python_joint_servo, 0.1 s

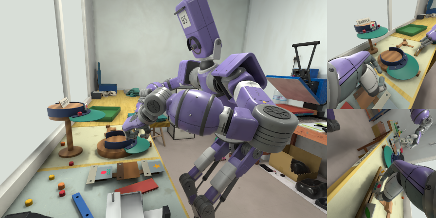R joints 37 77 -26 127 81 -38 -62, 432 -222 35, 51 -2 -86, 5 100 0, 20, tips 15 22 124, 15 71 125, 6 44 72, -10 40 64. L joints 79 65 -48 114 92 -59 14, 471 161 116, -23 -35 -91, -84 54 0, 3, tips 18 -34 106, 19 -60 107, 7 -44 74, -10 -40 66. Torso joints 368. Base. Camera 572 756 379, -30 -92 -24, -95 30 4
right.servo_j([0.649, 1.342, -0.447, 2.222, 1.412, -0.663, -1.084])
right.gripper.move(0.020)
right.move_thumb(0.015, 0.022, 0.124)
right.move_index(0.015, 0.071, 0.125)
right.move_middle(0.006, 0.044, 0.072)
right.move_ring(-0.010, 0.040, 0.064)
left.servo_j([1.374, 1.132, -0.833, 1.987, 1.613, -1.027, 0.240])
left.gripper.move(0.003)
left.move_thumb(0.018, -0.034, 0.106)
left.move_index(0.019, -0.060, 0.107)
left.move_middle(0.007, -0.044, 0.074)
left.move_ring(-0.010, -0.040, 0.066)
torso.move(0.368)
base.move(0.000, 0.000, 0.000)

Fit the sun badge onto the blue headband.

right.servo_j([0.659, 1.358, -0.434, 2.236, 1.429, -0.672, -1.072])
right.gripper.move(0.005)
right.move_thumb(0.016, 0.029, 0.123)
right.move_index(0.016, 0.064, 0.125)
right.move_middle(0.006, 0.043, 0.069)
right.move_ring(-0.010, 0.040, 0.061)
left.move_index(0.019, -0.059, 0.107)
left.move_middle(0.007, -0.043, 0.074)
left.move_ring(-0.010, -0.040, 0.065)
